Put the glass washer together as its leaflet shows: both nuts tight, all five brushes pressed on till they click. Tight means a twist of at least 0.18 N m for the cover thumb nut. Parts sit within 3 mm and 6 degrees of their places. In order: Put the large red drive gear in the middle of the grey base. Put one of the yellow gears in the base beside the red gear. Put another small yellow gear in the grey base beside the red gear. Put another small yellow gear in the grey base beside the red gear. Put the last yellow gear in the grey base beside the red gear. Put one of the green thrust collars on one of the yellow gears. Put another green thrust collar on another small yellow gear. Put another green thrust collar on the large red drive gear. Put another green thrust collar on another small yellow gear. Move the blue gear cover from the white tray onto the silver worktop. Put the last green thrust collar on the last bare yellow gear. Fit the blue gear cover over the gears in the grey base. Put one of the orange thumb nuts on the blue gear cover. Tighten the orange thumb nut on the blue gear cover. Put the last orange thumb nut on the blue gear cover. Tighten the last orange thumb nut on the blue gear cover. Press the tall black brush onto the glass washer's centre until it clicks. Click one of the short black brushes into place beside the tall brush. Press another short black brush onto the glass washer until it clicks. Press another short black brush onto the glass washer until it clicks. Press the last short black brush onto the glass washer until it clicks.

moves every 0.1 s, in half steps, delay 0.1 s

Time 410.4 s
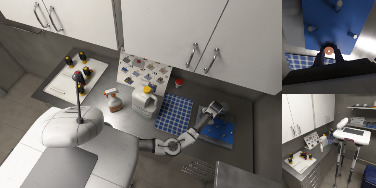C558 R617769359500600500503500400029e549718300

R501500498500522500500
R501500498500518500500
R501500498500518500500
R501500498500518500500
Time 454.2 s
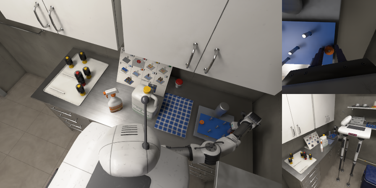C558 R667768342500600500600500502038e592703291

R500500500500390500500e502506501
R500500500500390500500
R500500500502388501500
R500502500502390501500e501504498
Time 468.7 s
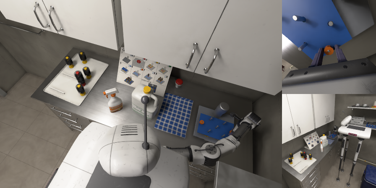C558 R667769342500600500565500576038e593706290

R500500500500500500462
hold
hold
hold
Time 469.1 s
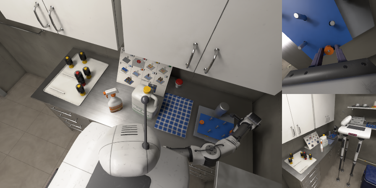C558 R667769342500600500564500577036e593706290

hold
hold
R500500500500506500500
R500500500498538499500e499492504
R499500502498568499500
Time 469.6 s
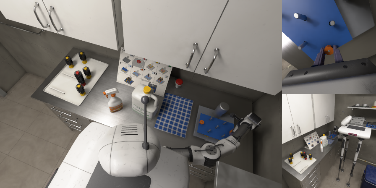C558 R667769342500600500564500577027e593706290

R499500502498568499500
R500500500498550501500
R500500500498538501500e496492507
R500500500498534501500
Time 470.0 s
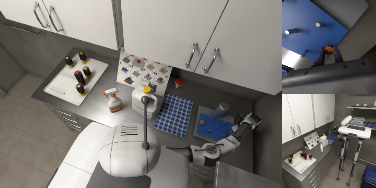C558 R667769342500600501590500543027e593705290

R500500500498534501500
R499500502498532501500
R499500502498522501500
hold
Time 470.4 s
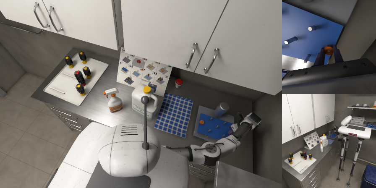C558 R667769342500600500597500524027e592704291

hold
hold
hold
R500500500500508500500
R500500500500518500500
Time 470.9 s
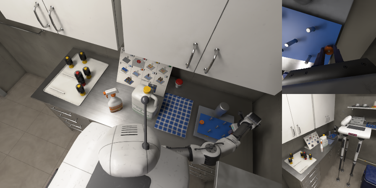C558 R667769342500600500599500517027e592704291

R499500502500522500500
R499500502500524500500
R499500502500524500500
R499500502500522500500
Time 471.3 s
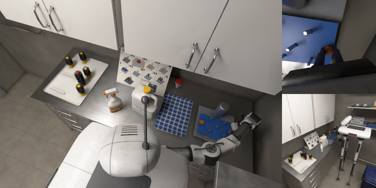C558 R667769342500600500600500502027e592704291

R499500502500516500500
hold
hold
hold
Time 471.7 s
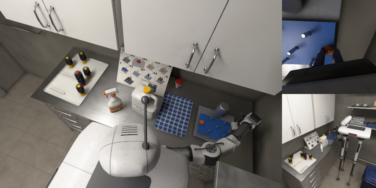C558 R667769342500600500600500494027e592704291

hold
R499500502499508502500
R499500502499514502500
R499500502500518500500
R499500502500518500500e499492504
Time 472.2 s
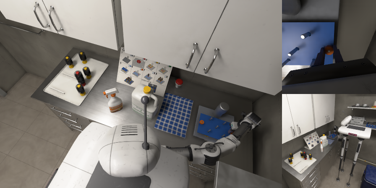C558 R667769342500600500599500489027e592704291

R500500500500514500500
hold
hold
R499500502500504500511
hold
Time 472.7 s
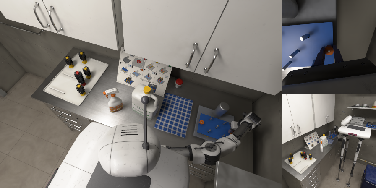C558 R667769342500600500599500483027e592703291

hold
hold
hold
hold
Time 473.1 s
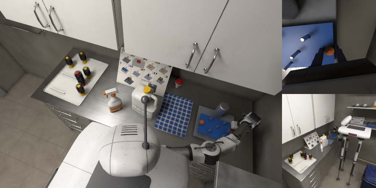C558 R667769342500600500598500482038e592703292

hold
R501498498
hold
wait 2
R496478501500498500532
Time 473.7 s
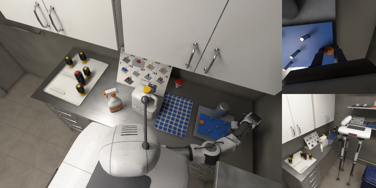C558 R667769342500600500598500481038e592703291

R491458504501494498500
R474446511498484491500
R458452517497476487500
R444452524496470484500
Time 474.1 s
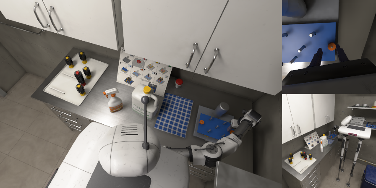C558 R663761343504600499599496489052e591698289

R439452525498468485500e479454448
R437450526497466482500e484472448
R439450525497466482500e487490449
R439450526497466482500e490502454
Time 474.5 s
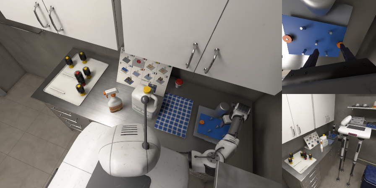C558 R651752348516599499598484511070e587689278

R439452526497466482500e494510461
R439450526497466482500e497516466
R439450526497466482500e495508474
R437450526496466484500e498512479
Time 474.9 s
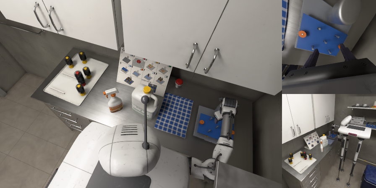C558 R639743353527596502591474532070e586690269

R437450526497466482500e496502484
R436450528497466482500
R436450528497466482500e494492492
R436450528496466484500e501504498
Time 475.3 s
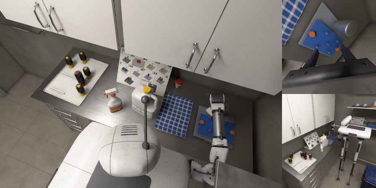C558 R625731359539592508574463556070e584690266

R438450528496466484500
R438450528497466482500
R436448530497466482500
R434450529497466482500
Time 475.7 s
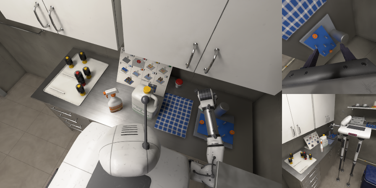C558 R612721364547586517554457572070e584688265

R434450529497466482500e504500514
R436450530497466482500e508504517
R436450530497466482500e501492517
R436450530497466482500e494476515
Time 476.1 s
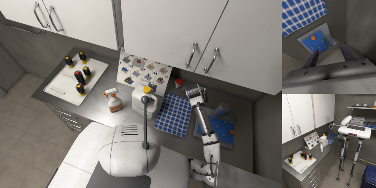C558 R598711370553581527529453583070e584687268

R434450529497466482500
R434450529497468482500e501486525
R436452528498468485500e511504536
R450462523497474487500e512508532
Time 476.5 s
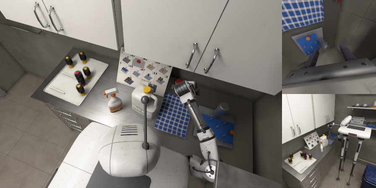C558 R585701376555575538503453588070e583683271

R464474517498482491500e504500522
R481486509499490496500
hold
hold
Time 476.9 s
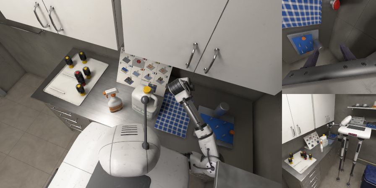C558 R578696379554572544490454588070e584683276

hold
hold
hold
B500502501
B500505502
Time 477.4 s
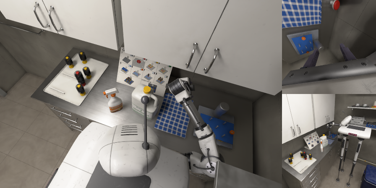C558 R578696379554572544490454588070e584683276

B499509504
B499513505
B498516507
B498520509
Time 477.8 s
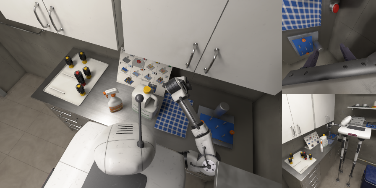C558 R573696381553572544489454588070e581683278

B498523510
B498527511
B497530513
B497533515
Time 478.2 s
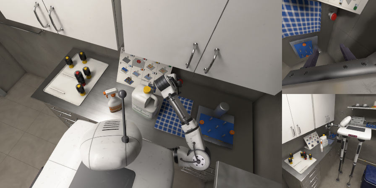C558 R559696386552572546486454588070e571683283

B497535516
B496537516
B496540517
B496542518
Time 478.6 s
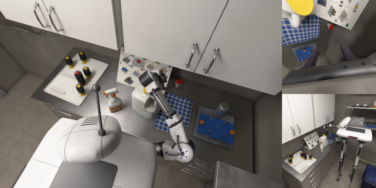C558 R538696392550572548482454587070e555683290

B496544519
B495545520
B495546520
B495547521
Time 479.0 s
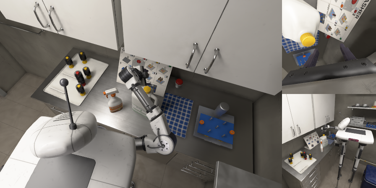C558 R512696399547572551478454586070e535683297

B495548521
B495549521
B495548521
B495548521
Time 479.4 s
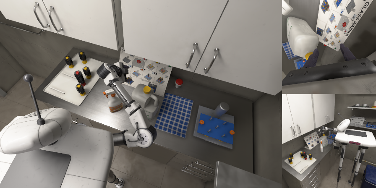C558 R483696405544572553473454585070e512683304

B495547521
B496547520
B496545519
B496543519
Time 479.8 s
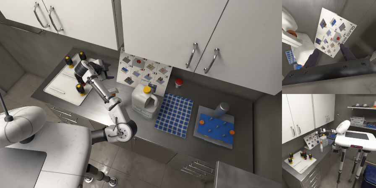C558 R454696408541572556468454583070e489683310

B495541518
B496540517
B496538516
B497535516
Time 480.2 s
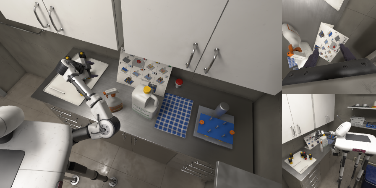C558 R432696410539572558464454581070e469683314

B497532514
B497529513
B498526511
B498523510
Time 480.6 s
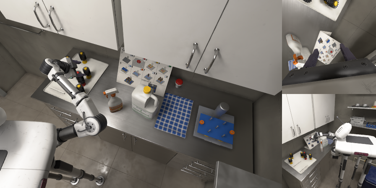C558 R412696411536572559461454580070e452683316

B498520508
B498516507
B499512505
B500508504
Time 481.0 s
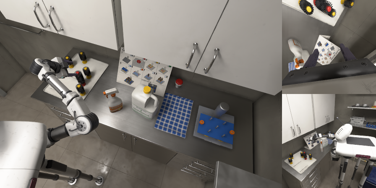C558 R398696411535572560459454579070e442683317

hold
hold
hold
R499514518491496502500
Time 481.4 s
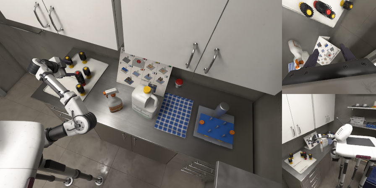C558 R396696411534572560458454578070e440683318

R495532540483492501500
R491552562474486503500
R491564570468484503500
R486574573466482503500e477512581
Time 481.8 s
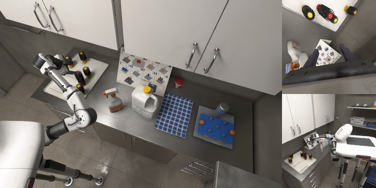C558 R395703420529580552454464581070e439684325

R482580572466480501500e473514582
R477584566466480501500e471520583
R476586562467480499500e466526586
R474588557468480497500e462530583
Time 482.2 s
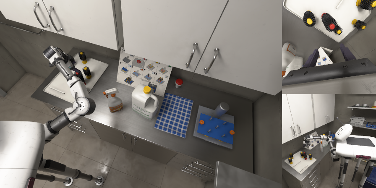C558 R392719434523591535443484581070e433687342

R474586549470480496500e462530575
R481572532478486498500e473528553
R491554516490494499500e488524528
R496530505498498499500e497512510
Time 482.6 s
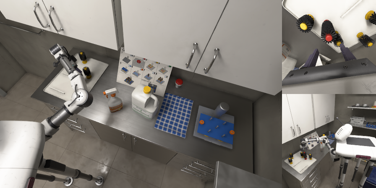C558 R388734442522595521434499576070e426693357

Re502504501
hold
R502500499
hold
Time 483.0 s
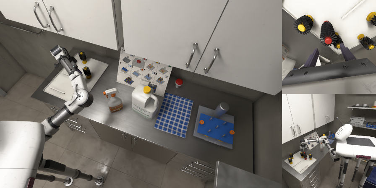C558 R387737443522595520434500575070e426695358

hold
hold
R492512498498500499500
R487528496
R486552498
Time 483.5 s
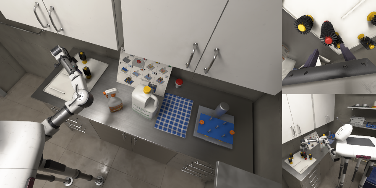C558 R387738442522596520434500575070e426695358

R494566498
R498562499e509526498
R500548500
R500526500
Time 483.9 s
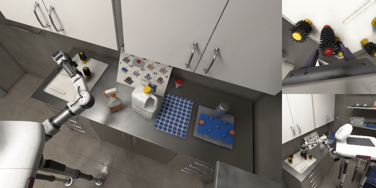C558 R385750442522596519434500575070e427701359

hold
hold
R500498500500500500474
hold
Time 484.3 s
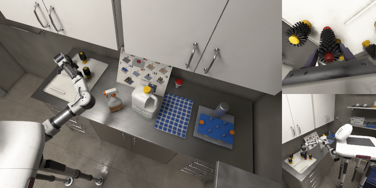C558 R385753442522596519434500575070e427702359

R500500500
hold
hold
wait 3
R509484498504500499500
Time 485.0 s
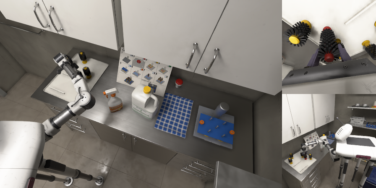C558 R385753442522596519434500575055e427702359

R522464496509500498500
R546444490516502496500
R568436486522502494500e537472434
R582430483529502492500e544474417
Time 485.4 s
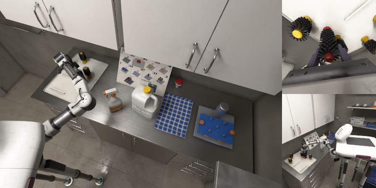C558 R390747441524594524434497575055e430700354

R585426480532502490500e542476410
R586424481532502490500e538484409
R586424481531502492500e534490410
R586426481531502492500e531500411
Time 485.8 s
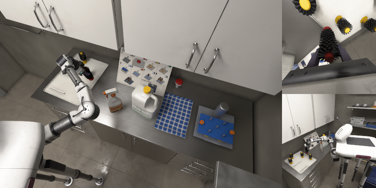C558 R406732438529585543434485574055e438695337

R587426479532502490500e526504414
R587424479532502490500e521506417
R587424479531504492500e518512420
R585426480531504492500e514516427
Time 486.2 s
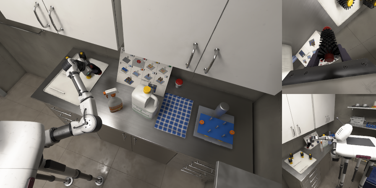C558 R424717434534572561434473570055e444696319

R580430481529502492500e510516434
R565442483525502492500
R547458486518502495500
R524478494
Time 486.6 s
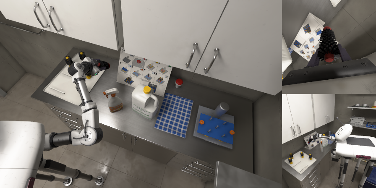C558 R440703430538557573433462564055e446699306

R509492498502500499500
hold
hold
hold
hold
